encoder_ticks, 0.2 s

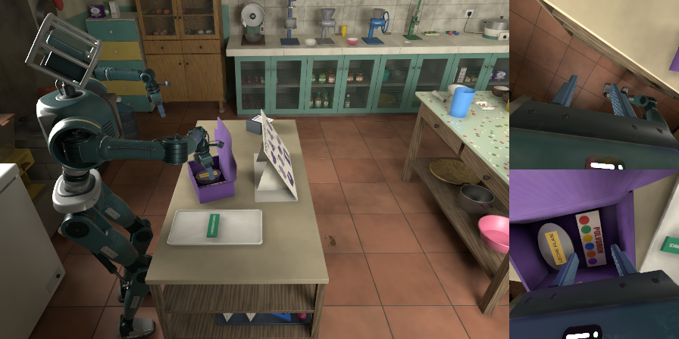R joints 86 20 -106 90 76 -70 69, 496 -52 101, 17 0 -98, 8 -100 1, 61. L joints 78 98 -79 121 87 -77 23, 351 440 215, 20 -1 -98, -1 -100 1, 60. Torso joints 425. Base. Camera 301 -1350 980, 25 79 -55, 95 -31 -1
3029,2274,845,3068,2917,1252,2837,61,2935,3167,1145,3425,3034,1169,2309,60,425,0,0,2048

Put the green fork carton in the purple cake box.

3058,2385,833,3154,2940,1280,2663,61,2936,3168,1146,3425,3035,1167,2309,60,424,0,0,2048
